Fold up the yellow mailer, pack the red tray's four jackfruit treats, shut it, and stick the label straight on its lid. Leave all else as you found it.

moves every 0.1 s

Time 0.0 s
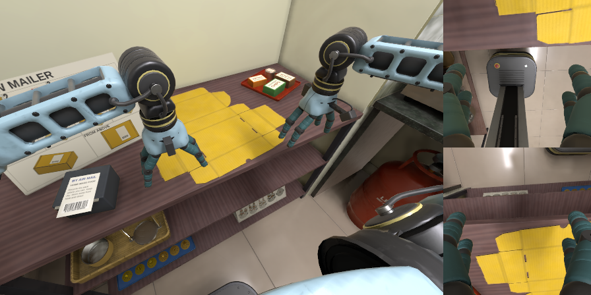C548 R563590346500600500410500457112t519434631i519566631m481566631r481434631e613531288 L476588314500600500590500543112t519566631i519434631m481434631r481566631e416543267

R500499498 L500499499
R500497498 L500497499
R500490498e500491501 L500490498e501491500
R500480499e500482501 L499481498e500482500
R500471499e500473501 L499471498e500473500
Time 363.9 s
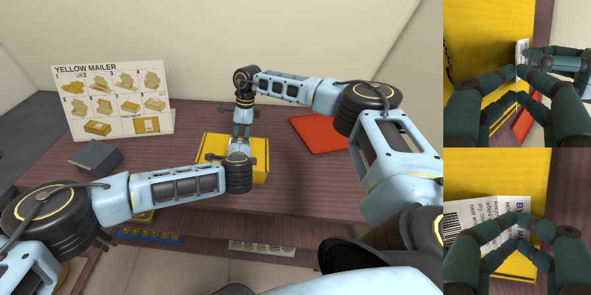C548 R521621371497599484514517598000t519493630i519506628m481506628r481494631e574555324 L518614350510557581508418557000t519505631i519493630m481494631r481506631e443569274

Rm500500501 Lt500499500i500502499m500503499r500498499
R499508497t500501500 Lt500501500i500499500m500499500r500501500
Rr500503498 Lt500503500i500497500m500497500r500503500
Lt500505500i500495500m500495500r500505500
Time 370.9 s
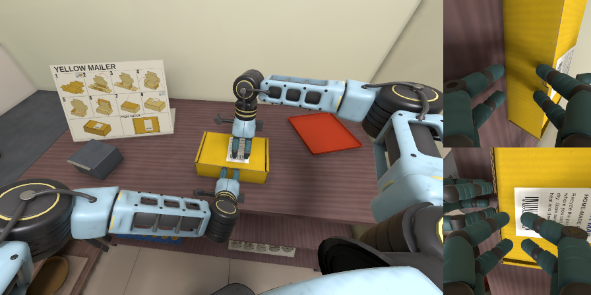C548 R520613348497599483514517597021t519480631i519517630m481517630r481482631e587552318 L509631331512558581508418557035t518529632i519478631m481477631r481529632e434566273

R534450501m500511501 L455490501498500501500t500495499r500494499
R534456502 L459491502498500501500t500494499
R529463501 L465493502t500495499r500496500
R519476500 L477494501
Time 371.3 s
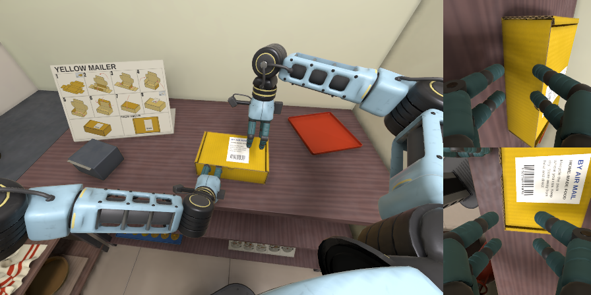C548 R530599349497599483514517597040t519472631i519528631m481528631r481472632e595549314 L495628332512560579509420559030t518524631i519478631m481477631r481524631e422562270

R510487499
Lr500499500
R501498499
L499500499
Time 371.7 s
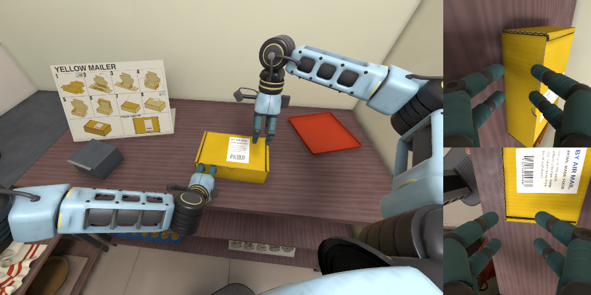C548 R533595349497598483514517597040t519472631i519528631m481528631r481472632e596549313 L492627332512560579509420559029t518523631i519478631m481477631r481523631e420561269

hold
L493497497499500500500t500511500i500488500m500489500r500511500e496493499
L482491495e487486495
L468483492498500500500m500490500
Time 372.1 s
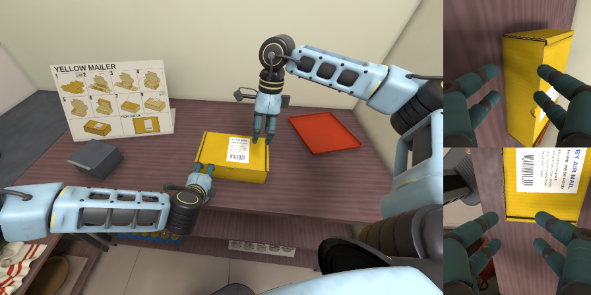C548 R533595349497598483514517597040t519472631i519528631m481528631r481472632e596548313 L490626332512561579509420560047t518532631i519469631m481469631r481531631e418559269

L456477488497500500500
L451475487496500500500
L453476488e462473472
L464481491497500500500r500501500
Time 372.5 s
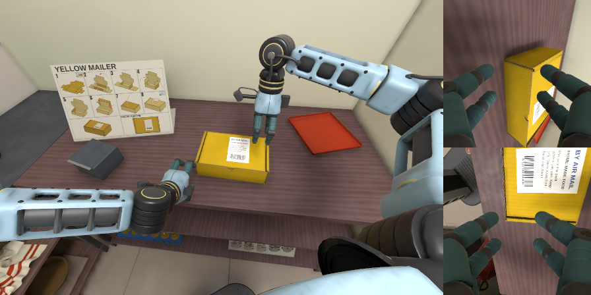C548 R533595349497598483514517597040t519472631i519528631m481528631r481472632e596548313 L475619328512563577509423563051t518534631i519466631m481466631r481533631e406551261

L479488494
hold
hold
hold
hold
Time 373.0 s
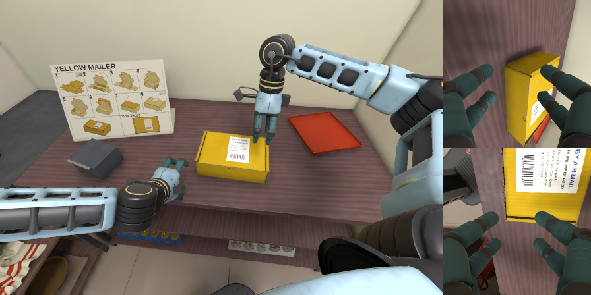C548 R533595349497598483514517597040t519472631i519528631m481528631r481472632e596548313 L472616327512564576509424564051t518534631i519466631m481466631r481534631e402547258

hold
hold
L499500498
L499499497
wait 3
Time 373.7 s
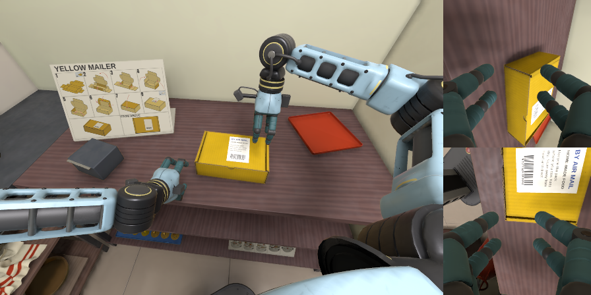C548 R533595349497598483514517597040t519472631i519528631m481528631r481472632e596548313 L471616327512564576509424564051t518534631i519466631m481466631r481534631e402547258

hold
hold
hold
hold
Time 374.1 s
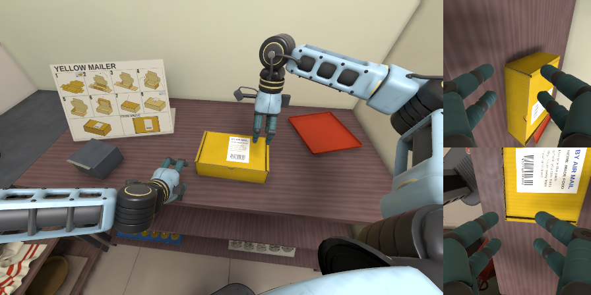C548 R533595349497598483514517597040t519472631i519528631m481528631r481472632e596548313 L471616327512564576509424564051t518534631i519466631m481466631r481534631e402547258

hold
hold
hold
hold
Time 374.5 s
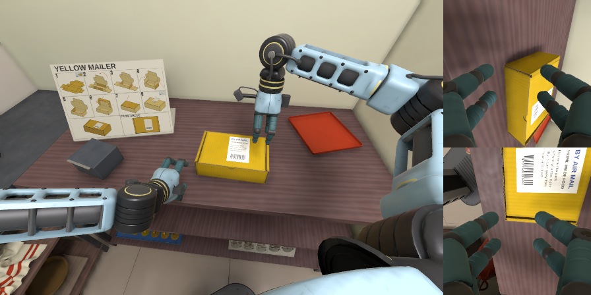C548 R533595349497598483514517597040t519472631i519528631m481528631r481472632e596548313 L471616327512564576509424564051t518534631i519466631m481466631r481534631e402547258

done
